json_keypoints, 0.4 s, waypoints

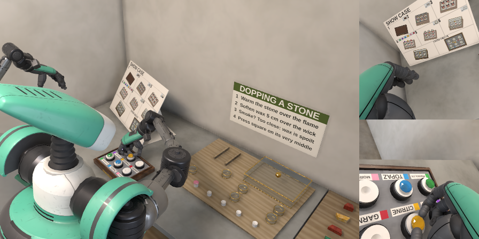R 467 178 40, -1 2 -100, -56 83 2, 9, tips 18 30 107, 18 63 108, 7 45 65, -10 43 58, -22 42 52. L 331 462 325, 0 0 -100, -100 0 0, 96, tips 15 12 123, 21 -106 124, 4 -106 125, -13 -107 122, -28 -104 102. Base. Camera -309 -637 932, 69 49 -53, 59 -81 1
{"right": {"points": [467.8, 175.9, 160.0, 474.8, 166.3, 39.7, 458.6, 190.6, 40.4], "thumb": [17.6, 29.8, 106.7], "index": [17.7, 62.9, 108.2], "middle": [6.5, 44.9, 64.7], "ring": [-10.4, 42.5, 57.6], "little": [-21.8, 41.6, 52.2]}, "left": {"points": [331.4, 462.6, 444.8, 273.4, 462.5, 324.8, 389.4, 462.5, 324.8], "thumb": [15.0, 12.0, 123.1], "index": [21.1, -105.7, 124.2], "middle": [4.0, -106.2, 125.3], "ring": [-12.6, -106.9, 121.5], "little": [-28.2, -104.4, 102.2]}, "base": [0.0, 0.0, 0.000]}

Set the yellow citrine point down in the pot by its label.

{"right": {"points": [467.8, 176.0, 160.1, 475.8, 165.0, 39.8, 457.6, 192.1, 40.5], "thumb": [17.6, 27.0, 107.0], "index": [16.9, 65.6, 108.6], "middle": [6.5, 45.0, 64.8], "ring": [-9.7, 41.2, 58.0], "little": [-21.4, 41.6, 52.3]}, "left": {"points": [331.5, 462.8, 444.6, 273.5, 462.6, 324.5, 389.5, 462.6, 324.6]}, "base": [0.0, -0.2, 0.000]}
